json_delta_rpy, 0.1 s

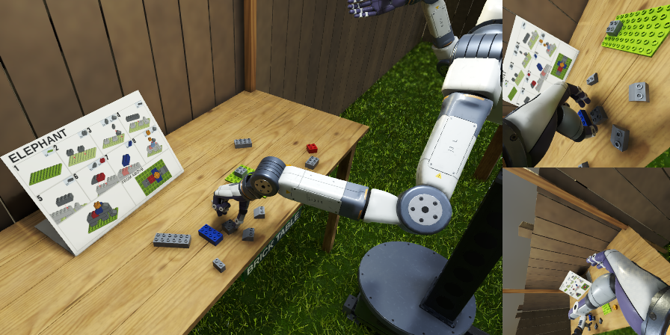R 498 -83 482, 16 98 7, 90 -12 -41, 96, tips 15 -12 123, 21 106 124, 4 106 125, -13 107 122, -28 104 102. L 436 621 46, 4 29 -96, -99 11 0, 46, tips 15 -17 125, 23 -77 125, 6 -78 125, -10 -40 66, -21 -39 60. Base. Camera -49 1059 735, 53 -58 -62, -73 -68 0

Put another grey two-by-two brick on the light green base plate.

{"left": {"position": {"x": -0.1, "y": -0.1, "z": -6.5}, "grip": 0.38, "thumb": {"thumb_x": 0.0, "thumb_y": -2.6, "thumb_z": 0.0}, "index": {"index_x": 0.0, "index_y": 2.5, "index_z": 0.0}, "middle": {"middle_x": 0.0, "middle_y": 2.5, "middle_z": 0.0}}}
